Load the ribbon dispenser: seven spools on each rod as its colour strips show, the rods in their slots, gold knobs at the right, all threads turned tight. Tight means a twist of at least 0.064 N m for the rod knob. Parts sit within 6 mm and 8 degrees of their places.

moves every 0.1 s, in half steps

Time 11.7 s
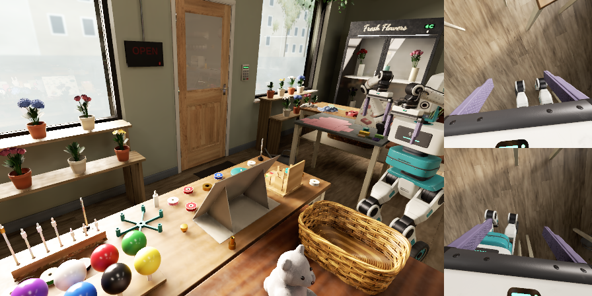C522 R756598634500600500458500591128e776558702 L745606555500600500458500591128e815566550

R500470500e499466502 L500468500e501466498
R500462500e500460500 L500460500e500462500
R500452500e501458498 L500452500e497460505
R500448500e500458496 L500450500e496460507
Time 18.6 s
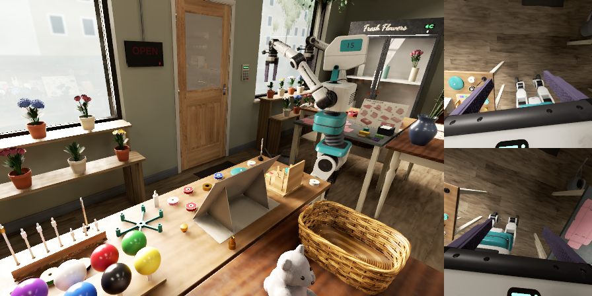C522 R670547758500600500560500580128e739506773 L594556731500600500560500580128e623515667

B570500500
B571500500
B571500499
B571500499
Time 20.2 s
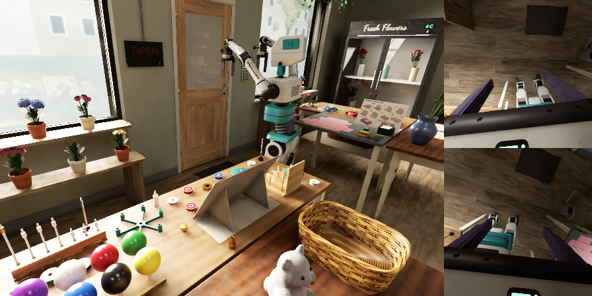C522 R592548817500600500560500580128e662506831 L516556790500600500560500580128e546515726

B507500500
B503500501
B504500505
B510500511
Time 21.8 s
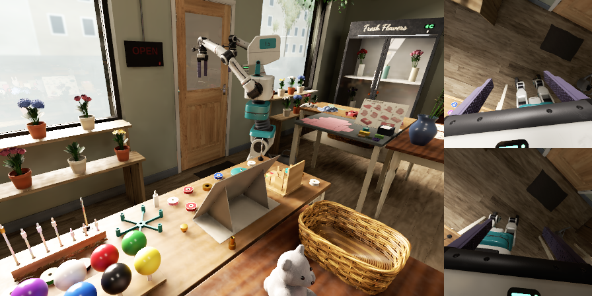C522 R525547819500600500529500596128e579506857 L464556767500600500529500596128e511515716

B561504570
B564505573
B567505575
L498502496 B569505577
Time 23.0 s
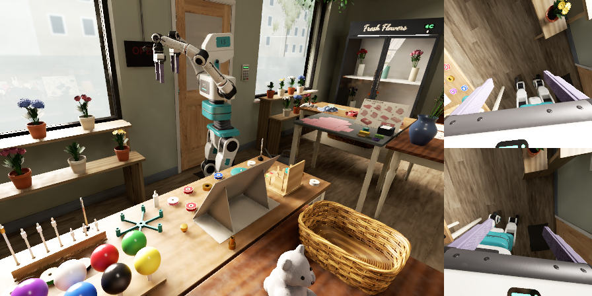C522 R407548748500600500456500590128e425506816 L397556668500600500456500590128e468515665

B572505582
B571505581
B570505579
B568505577
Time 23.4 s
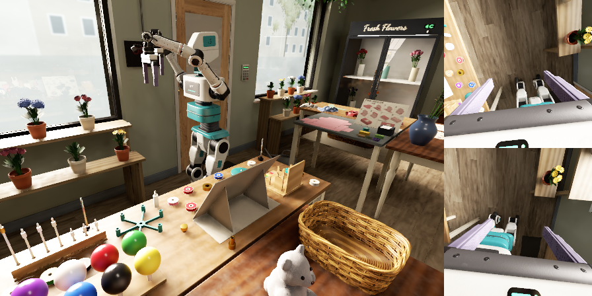C522 R383548707500600500435500576128e384506777 L394556627500600500435500576128e463515642

B566504575
B564504572
B561504569
B558504566
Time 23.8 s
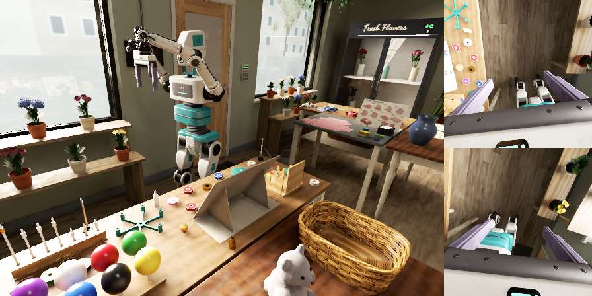C522 R371548667500600500420500560128e356506736 L399556591500600500420500560128e463515621

B555503563
B552503559
B549502555
B545502551
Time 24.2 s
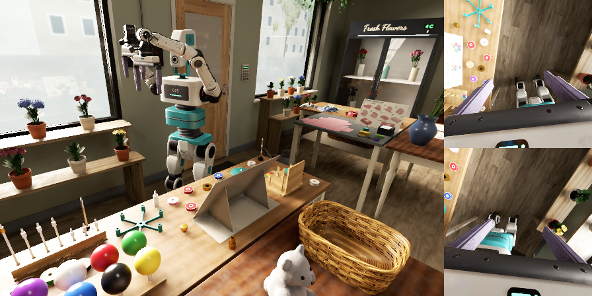C522 R368548632500600500410500544128e341506697 L410556563500600500410500544128e467515604

B541502546
R501498502 B536501541
L501498502 B532501537
B528501532
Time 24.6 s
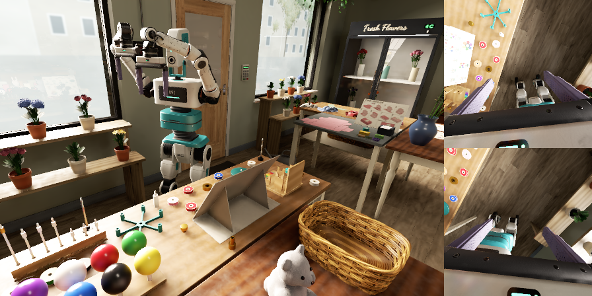C522 R370547608500600500405500532128e334506669 L420556545500600500405500532128e472515593

R500500502 L498500502 B523500526
B518500521
B514500516
R499500504 L498498502 B510500510
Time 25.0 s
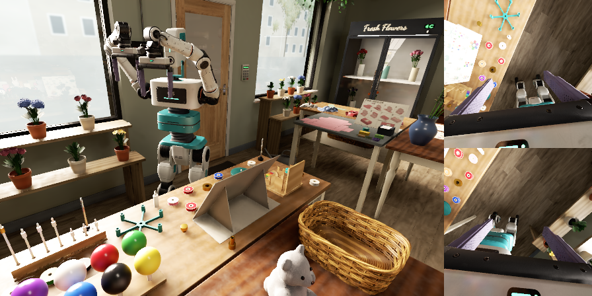C522 R372548596500600500403500525128e332506654 L426556536500600500403500525128e474515587

B505500505
B501500504
R500498502 B501500510
B503500521
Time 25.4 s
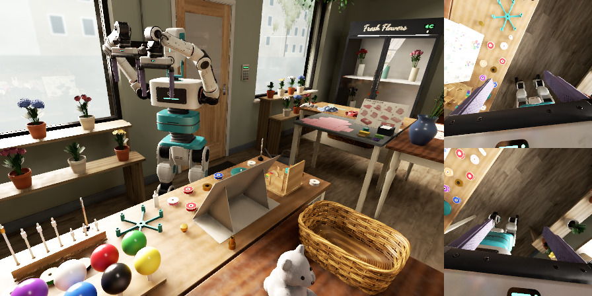C522 R373547594500600500403500523128e332506651 L428556535500600500403500523128e475515587

L502502498 B506500531
B508500540
R502500498 L502500500 B509501548
B510501556
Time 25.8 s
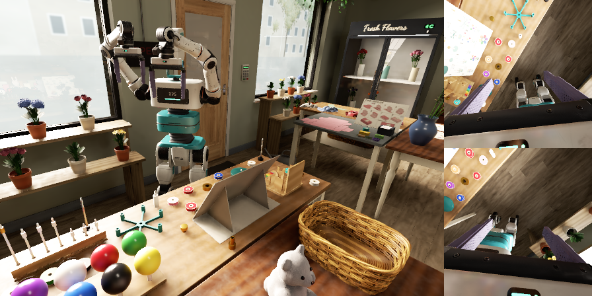C522 R381547584500600500401500512128e334506636 L443556532500600500401500512128e484515589

L504500500 B511501562
B512500568
B513500573
B514501577
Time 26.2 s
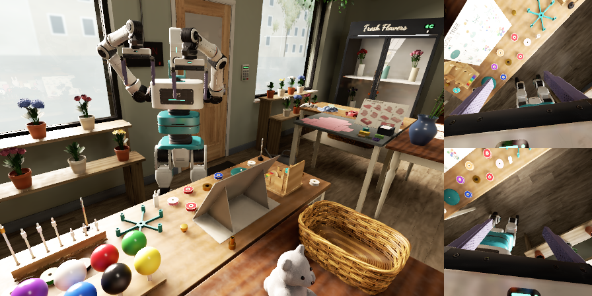C522 R398547570500600500400500491128e341506611 L469556532500600500400500491128e498515596

R502500500 B514501579
B514501579
B514501579
B514501578
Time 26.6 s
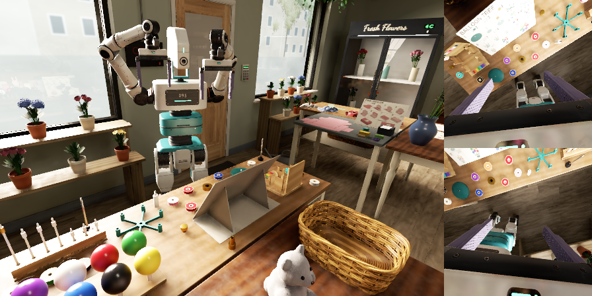C522 R422547558500600500405500467128e357506584 L500556538500600500405500467128e512515608

B513501575
B512501571
B512501566
B511501560
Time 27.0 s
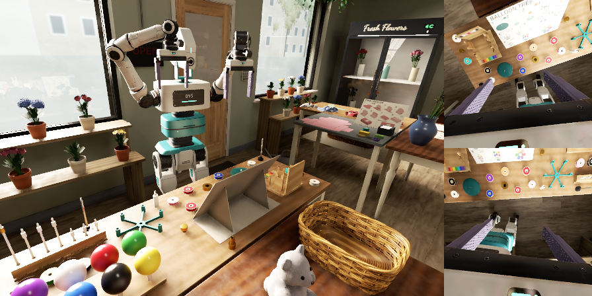C522 R445547553500600500415500447128e375506564 L525556551500600500415500447128e521515621

B509501553
B508500546
B506500537
B505500527
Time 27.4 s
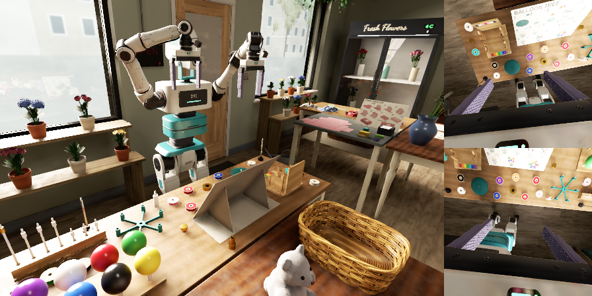C522 R460547552500600500423500436128e390506553 L540556562500600500423500436128e526515631

R497500500 L499500499 B503500518
R497500500 L497500497
hold
hold
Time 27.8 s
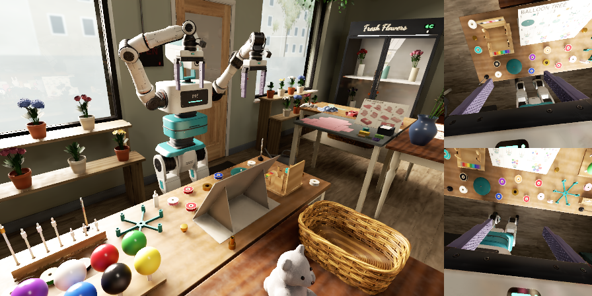C522 R463547552500600500425500433128e393506551 L543556564500600500425500433128e527515632

hold
hold
hold
E498513
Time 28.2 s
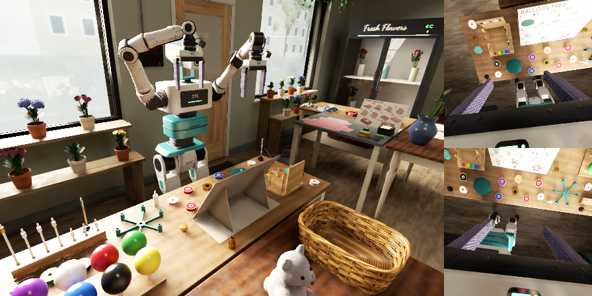C522 R463547552500600500425500433128e393506551 L543556564500600500425500433128e527515632

E494540
E489575
E485606
E483625
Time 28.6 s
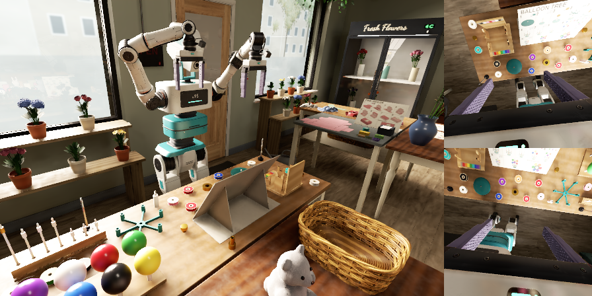C522 R463547552500600500425500433128e393506551 L543556564500600500425500433128e527515632

E482629
E484616
E487588
E492552
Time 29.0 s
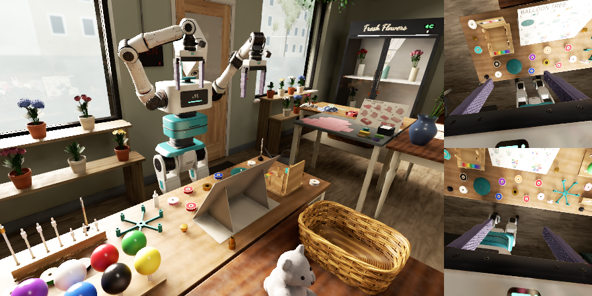C522 R463547552500600500425500433128e393506551 L543556564500600500425500433128e527515632

hold
hold
hold
hold
hold
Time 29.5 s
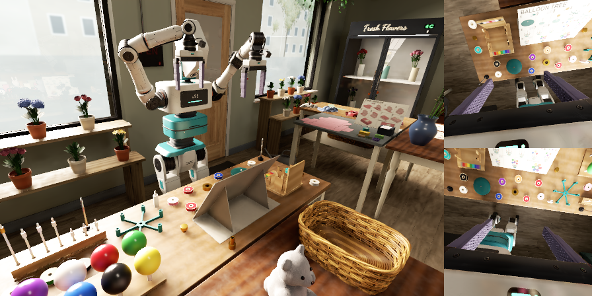C522 R463547552500600500425500433128e393506551 L543556564500600500425500433128e527515632

hold
B500500499
B500500494
B500500486
B500500476
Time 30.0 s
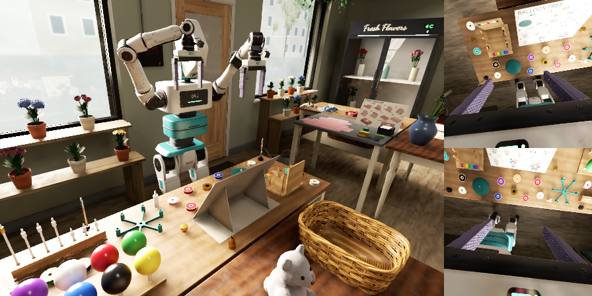C522 R461547552500600500423500436128e391506552 L541556561500600500424500436128e527515631

L498500499 B500500467
R498500499 B500500458
L498500499 B500500450
R497500500 B500500443
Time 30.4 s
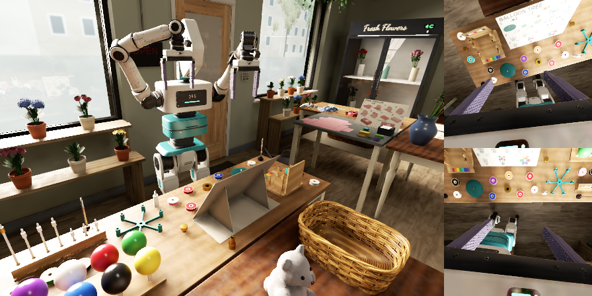C522 R448547549500600500415500447128e380506558 L528556548500600500415500447128e524515620

L497500498 B500500436
B500500431
B500500427
B500500423
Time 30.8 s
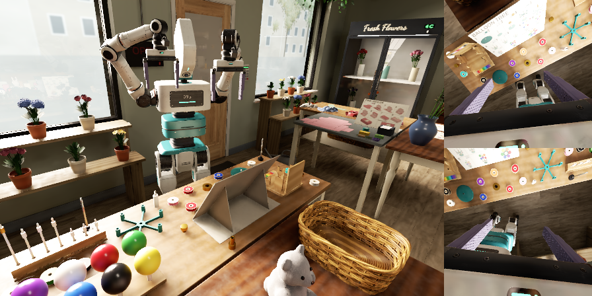C522 R428547549500600500406500466128e364507572 L506556530500600500406500466128e518515602

B500500421
R498500499 B500500420
B500500421
B500500422
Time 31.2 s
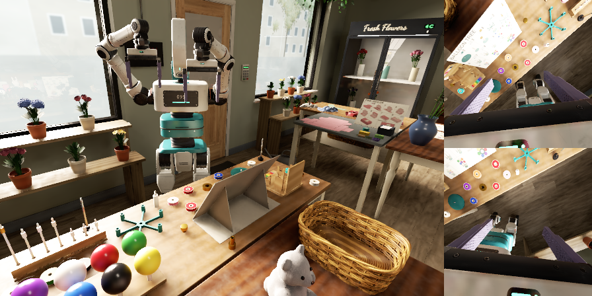C522 R405548555500600500401500490128e349507592 L477556517500600500401500490128e505515584

B500500424
B500500428
B500500433
B500500439
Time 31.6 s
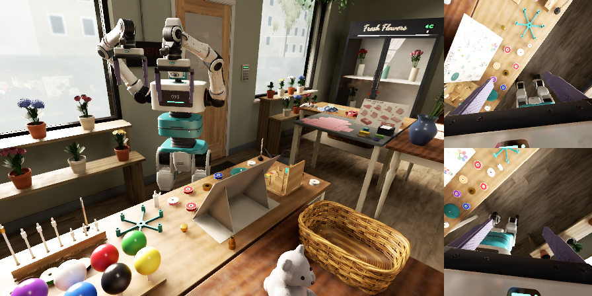C522 R387548564500600500401500512128e340507613 L449556512500600500401500511128e491515571

B500500445
R502500500 B500500452
L502500500 B500500461
B500500470
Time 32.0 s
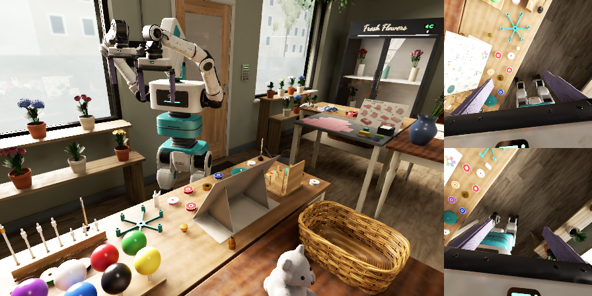C522 R377548572500600500403500525128e337507628 L431556512500600500403500525128e480515564

B500500479
R502500499 L502500499 B500500488
L502500499 B503500496
B514500500
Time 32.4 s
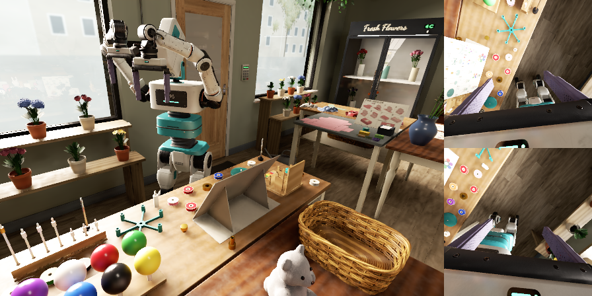C522 R375547573500600500404500528128e337507632 L427556512500600500404500528128e477515562

R501500496 B530500501
B544500500
B551500500
B550500500
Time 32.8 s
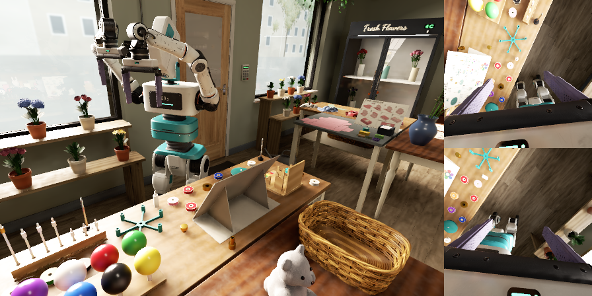C522 R371548556500600500404500528128e332506616 L423556495500600500404500528128e472515545

B542500500
R502498506 B529500500
B513500500
B502500504
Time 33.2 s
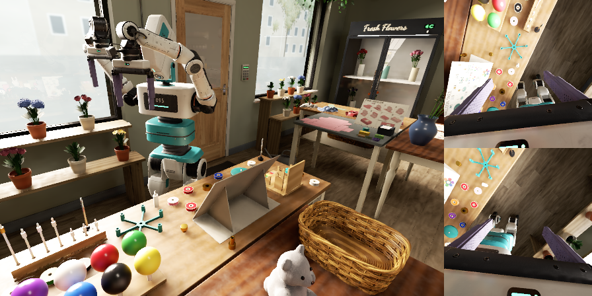C522 R367548543500600500404500528128e329506602 L419556482500600501404500528128e468515532

B500500512
B503500522
L503502495 B506500532
R500502494 B509500541
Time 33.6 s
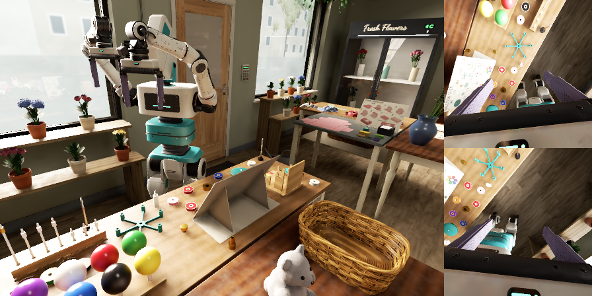C522 R372548537500600500402500520128e329506595 L429556480500600500402500520128e473515534

B511500549
B512501556
B512501562
L504502500 B513501568
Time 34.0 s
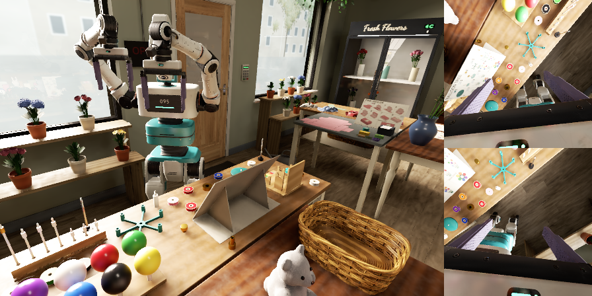C522 R385547523500600500400500503128e333506574 L451556477500600500400500503128e485515537

R502500500 B515501573
B516501576
B516501578
B516501580
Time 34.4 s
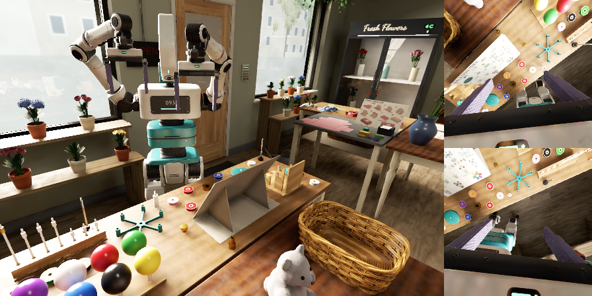C522 R407548508500600500402500479128e343506545 L482556479500600500402500479128e500515546

B516501580
B515501579
B515501576
B514501573
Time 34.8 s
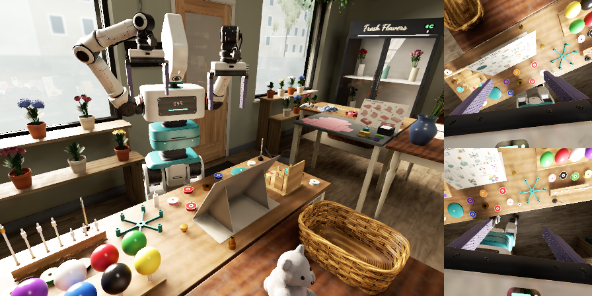C522 R431547499500600500410500456128e361506520 L511556489500600500410500456128e513515558

B514501568
B512501562
B511501555
L498498499 B510501548
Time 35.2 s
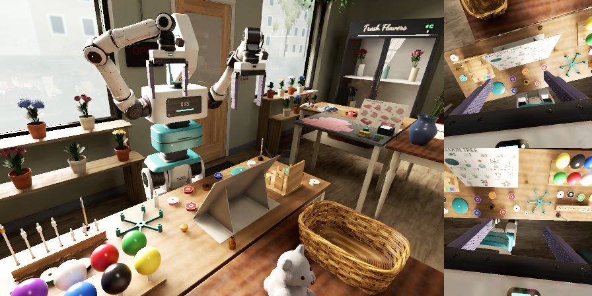C522 R451547496500600500419500441128e379506503 L531556501500600500420500441128e521515569

B508500540
R498500499 B506500532
B504500523
L497500500 B503500513
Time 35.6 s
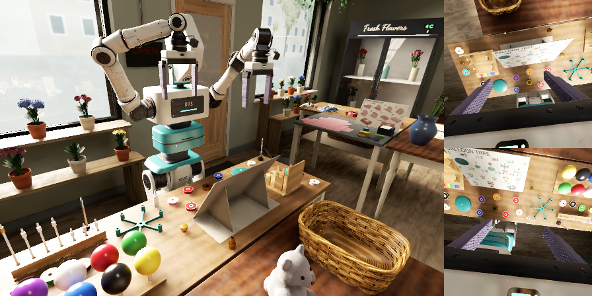C522 R460547496500600500425500434128e390506495 L540556507500600500425500434128e524515576

R497500500
L497500497
hold
hold
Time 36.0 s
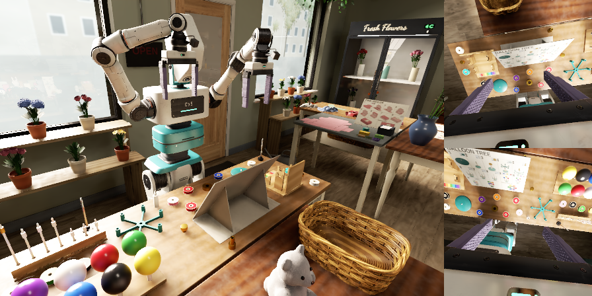C522 R460547496500600500425500434128e390507495 L540556507500600500425500434128e524515576

hold
hold
hold
R485520484499504499460e484518475 L507514522500498500460e526494534
R470542468496508499460e464534462 L515528546499494499460e552492568
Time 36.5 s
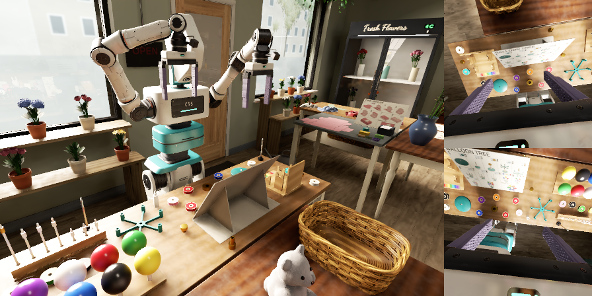C522 R459549494500600499424500435128e389508493 L540557509500600500426500433128e526515578

R459558453494510498460e446540465 L525538565497490497460e563494591
R450568445491512498500e438550461 L529544579498490496460
R444574442491514498461e438562455 L529550585498490496460e556508603
R444574439491514498500e438564464 L528552586499490499460e555522597
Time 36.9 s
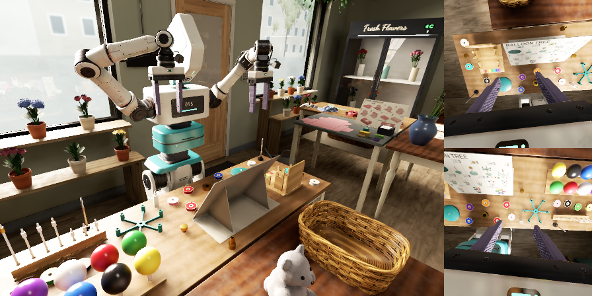C522 R449564483502600494419498442072e376519484 L546567525503600498431501428088e539514600

R445574438493514499500e440570468 L530552586499490499460
R446574441493514499500e444578469 L530552586500488497460
R444574439491514498500e444578479 L529550585500488497469e540544587
R444574439491514498500e444578488 L530550586500490497500
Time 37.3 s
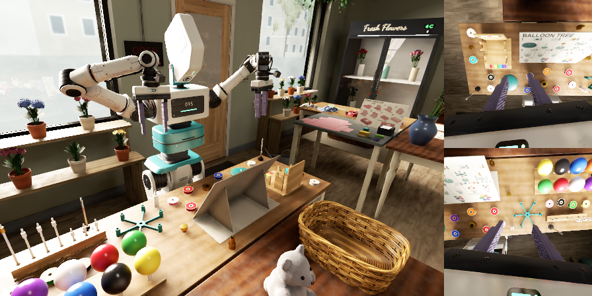C522 R436580470503599488413497451072e363536478 L553578544505600497437501422048e549521621

R446574441491514498500e450588490 L532552587500490497500e532562585
R444574442490514499500 L530552586498490496500e527570583
R443574441490514499500 L532552585500488497500
R446574441491514498500 L532550585500488497500
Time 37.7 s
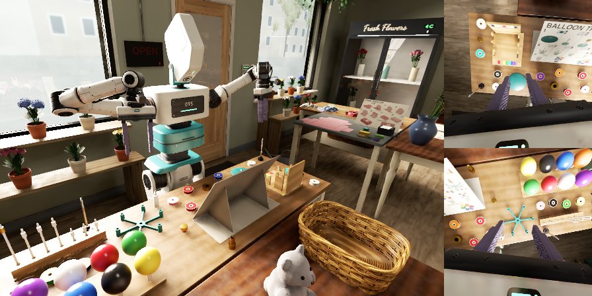C522 R424597457504598482408496461072e351555477 L560590563508600495444501417040e555536640

R450576439491514498500 L530550586500490497500e506588575
R451578438491514498500 L530552586501490496500
R453578439490514499500 L533552586501488496500
R455580439490516499500 L532550585498488496500
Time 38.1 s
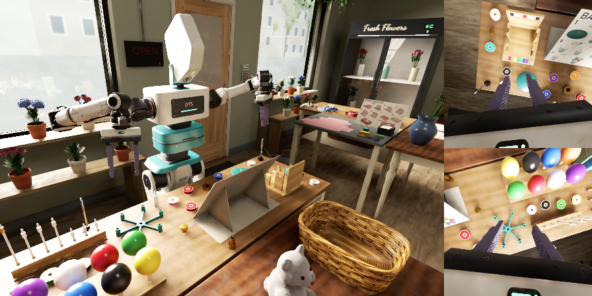C522 R413614443504597476404496471072e343573483 L567601581511599495451501413040e554557657

R455580439490516499500e473536530 L533550586498490496500
R455580439491514498500 L533552586500490497500
R455582439491514498500 L533552586501490496500e455584548
R457582437490516496500 L530552586501488496500e443566549
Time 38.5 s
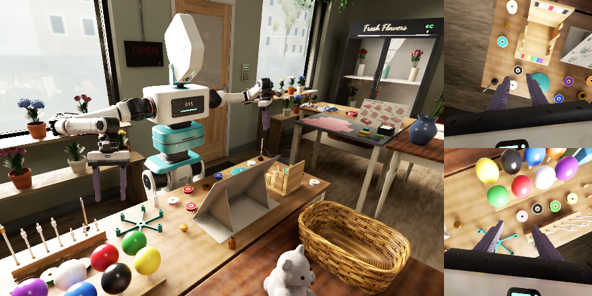C522 R403632430502595470402496483072e338580489 L574613600514599493458500409040e546579669

R457582437489516498500e490502515 L525550589501488496500e433552551
R457582440489514498500e492486506 L521550591500490497500e425538551
R457582440490514496500e499482499 L515550591500490497500e417520554
R457580437490514496500e505480488 L508550590500488494500e408506552
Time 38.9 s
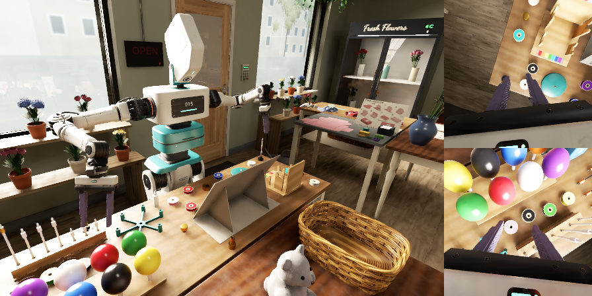C522 R393651418500593463400497494072e337578491 L579624620517598494466500406040e529588681

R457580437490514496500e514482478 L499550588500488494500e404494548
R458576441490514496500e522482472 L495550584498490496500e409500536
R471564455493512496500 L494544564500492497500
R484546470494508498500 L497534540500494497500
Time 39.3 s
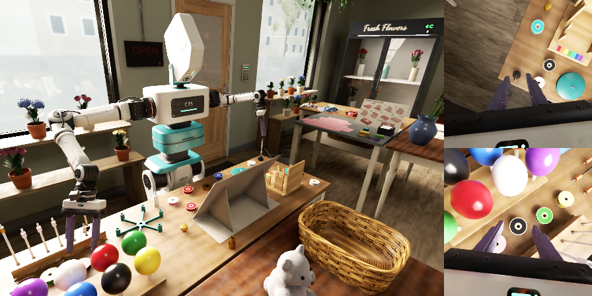C522 R384667406498591458400500505072e340574486 L578634637520598494473500404040e510589689

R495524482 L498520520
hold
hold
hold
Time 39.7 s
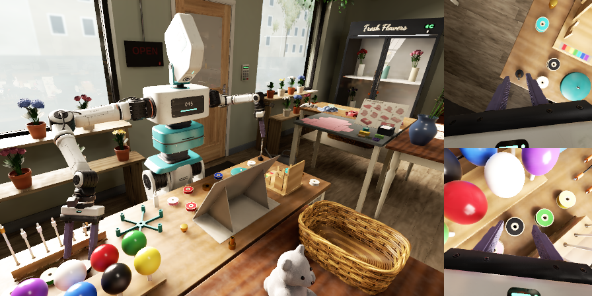C522 R383670404497590456400500506072e342574484 L578637640521598494474500403040e507589690

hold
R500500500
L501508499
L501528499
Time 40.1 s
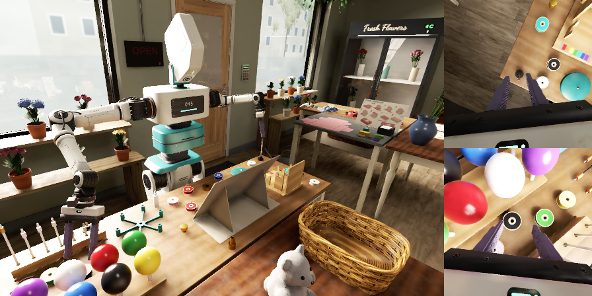C522 R383670404497590456400500506072e342574484 L578638640521598494474500403040e507589690

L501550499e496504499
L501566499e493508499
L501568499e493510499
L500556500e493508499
